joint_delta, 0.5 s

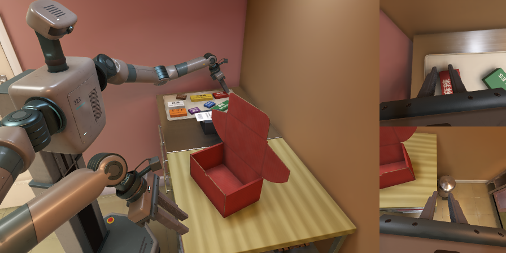R joints 88 78 -81 136 -114 70 -129, 550 -350 1152, 60 13 -79, 21 -98 0, 30. L joints 34 58 1 54 -132 72 -5, 614 845 966, 43 21 -88, 44 -90 0, 32. Torso joints 809. Base. Camera 651 -756 1745, -15 81 -56, 99 17 -2

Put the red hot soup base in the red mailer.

R500500500501500501501500 L618506412455478665505543 B500500500
